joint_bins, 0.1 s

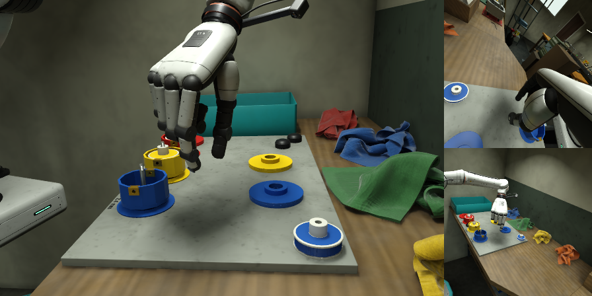R joints -16 35 64 -76 125 74, 669 48 930, -2 0 -100, -21 -98 1, 21, tips 21 37 176, 22 97 178, 9 61 105, -14 57 94, -31 55 85. Torso joints 355. Base. Camera 898 -397 1095, -40 87 -30, 92 40 -5

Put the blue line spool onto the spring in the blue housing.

130 133 122 133 111 116 39 128 128 128 128 128 128 128 128 128 128 128 128 128 128 128 128 128 128 128
